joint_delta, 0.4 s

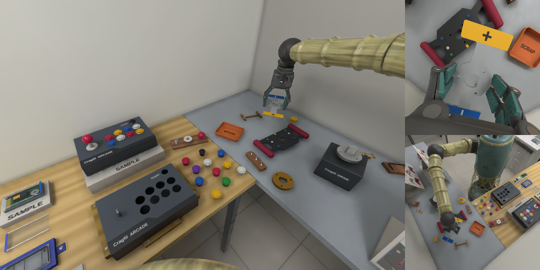R joints 115 14 55 65 124 77 40, 930 -40 145, 1 0 -100, 1 100 0, 73. Torso joints 517. Base. Camera 130 28 575, 71 26 -65, 34 -94 0

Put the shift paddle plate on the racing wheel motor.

R556628520655462515299491
